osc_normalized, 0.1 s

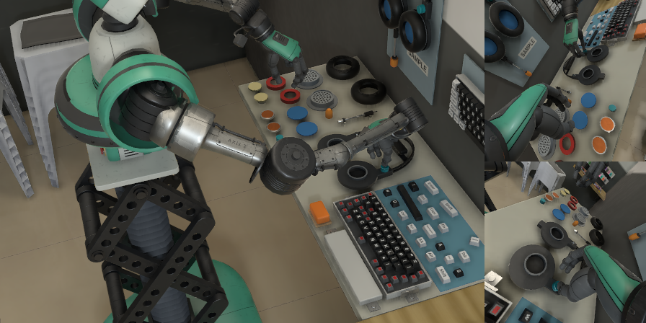R 552 -153 41, 2 -3 -100, -8 100 -3, 24, tips 13 28 123, 24 67 126, 6 66 126, -10 40 66, -22 39 59. L 412 123 132, 1 1 -100, -82 57 0, 26, tips 15 -26 125, 24 -68 125, 6 -67 125, -10 -40 66, -21 -40 59. Base. Camera -58 -1369 1249, 16 73 -66, 95 -29 -9

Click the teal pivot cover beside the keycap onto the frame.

[0.000, 0.000, 0.000, 0.005, 0.005, 0.004, 0.49, 0.000, 0.000, 0.000, 0.000, 0.000, 0.000, 0.000, 0.000, 0.000, 0.000, 0.000, 0.000, 0.000, 0.000, 0.000, 0.000, 0.000, 0.000, 0.000, 0.000, 0.000, 0.45, 0.000, 0.000, 0.000, 0.000, 0.000, 0.000, 0.000, 0.000, 0.000, 0.000, 0.000, 0.000, 0.000, 0.000, 0.000, 0.002, 0.000, 0.000]
